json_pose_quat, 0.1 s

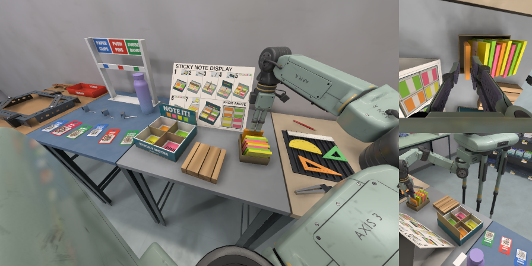R 729 123 107, -6 -4 -100, -90 -43 7, 23. Base. Camera 225 50 443, 62 45 -64, 58 -81 0
{"arm": {"position": [0.729, 0.123, 0.107], "rotation": [0.031, 0.847, -0.531, -0.014], "gripper": 0.023}, "base": [0.000, 0.000, 0.000]}

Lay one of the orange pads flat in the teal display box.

{"arm": {"position": [0.723, 0.120, 0.109], "rotation": [0.000, 0.847, -0.531, 0.003]}}
